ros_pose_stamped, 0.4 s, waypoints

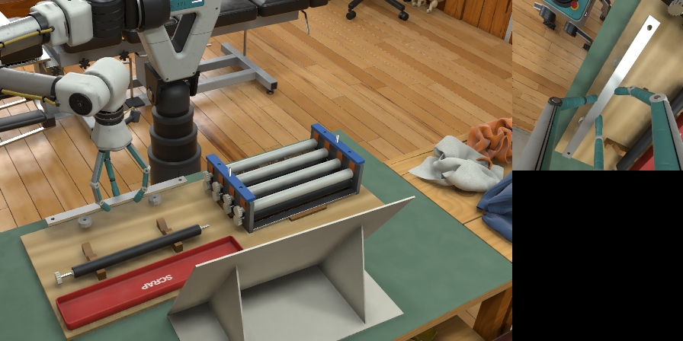R 394 -319 53, 0 0 -100, 100 0 0, 45, tips 0 -6 199, 34 23 199, -33 23 200. Base. Camera 1524 -677 958, -69 44 -58, 51 86 4
pose: {position: {x: 0.3940, y: -0.3192, z: 0.0530}, orientation: {x: 0.706, y: 0.708, z: 0.001, w: 0.001}}
gripper: {position: 0.0451}
thumb: {thumb_x: 0.0000, thumb_y: -0.0059, thumb_z: 0.1990}
index: {index_x: 0.0335, index_y: 0.0227, index_z: 0.1993}
middle: {middle_x: -0.0335, middle_y: 0.0227, middle_z: 0.1997}
base: {forward: 0.0000, left: 0.0000, turn_left: 0.000}

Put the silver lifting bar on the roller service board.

pose: {position: {x: 0.3933, y: -0.3184, z: 0.0403}, orientation: {x: 0.705, y: 0.709, z: -0.002, w: 0.000}}
gripper: {position: 0.0470}
thumb: {thumb_x: 0.0000, thumb_y: 0.0209, thumb_z: 0.1865}
index: {index_x: 0.0336, index_y: 0.0033, index_z: 0.1970}
middle: {middle_x: -0.0345, middle_y: 0.0041, middle_z: 0.1977}
base: {forward: 0.0001, left: 0.0000, turn_left: 0.000}
